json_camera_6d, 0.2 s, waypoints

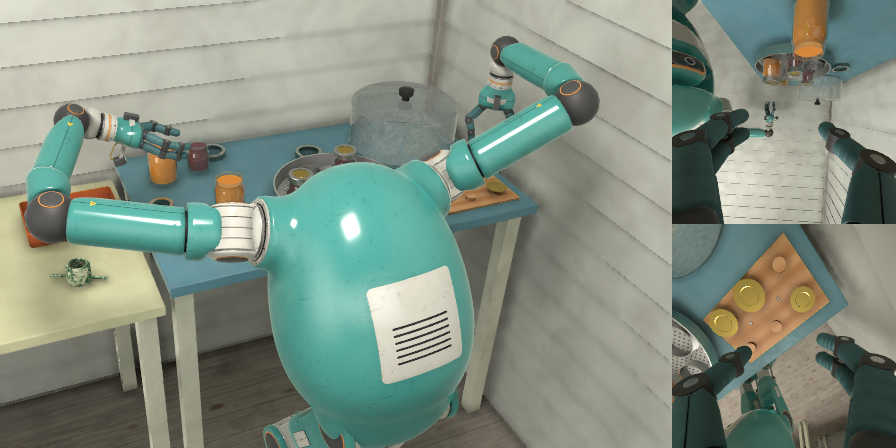R 392 -218 1952, -6 83 55, 97 17 -15, 71, tips 0 -45 145, 12 43 147, -12 44 146. L -354 -186 1716, 84 12 52, -39 -52 76, 77, tips 0 47 146, 12 -46 146, -12 -47 146. Base. Camera 1058, 5 -83 -55
{"right": {"position": [0.392, -0.218, 1.952], "rotation": [0.217, -0.527, 0.822, 0.974, 0.169, -0.149], "gripper": 0.071, "thumb": [0.000, -0.045, 0.145], "index": [0.012, 0.043, 0.147], "middle": [-0.012, 0.044, 0.146]}, "left": {"position": [-0.354, -0.186, 1.716], "rotation": [-0.365, 0.845, 0.391, -0.391, -0.520, 0.759], "gripper": 0.077, "thumb": [0.000, 0.047, 0.146], "index": [0.012, -0.046, 0.146], "middle": [-0.012, -0.047, 0.146]}, "base": [0.000, 0.000, 0.000]}

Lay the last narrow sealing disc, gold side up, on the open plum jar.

{"right": {"position": [0.391, -0.218, 1.952], "rotation": [0.217, -0.526, 0.822, 0.974, 0.167, -0.150], "gripper": 0.072, "thumb": [0.000, -0.045, 0.145], "index": [0.012, 0.044, 0.147], "middle": [-0.012, 0.044, 0.146]}, "left": {"position": [-0.355, -0.186, 1.717], "rotation": [-0.364, 0.845, 0.391, -0.393, -0.520, 0.759], "gripper": 0.077, "thumb": [0.000, 0.048, 0.146], "index": [0.012, -0.047, 0.146], "middle": [-0.012, -0.047, 0.146]}, "base": [0.000, 0.004, -0.053]}
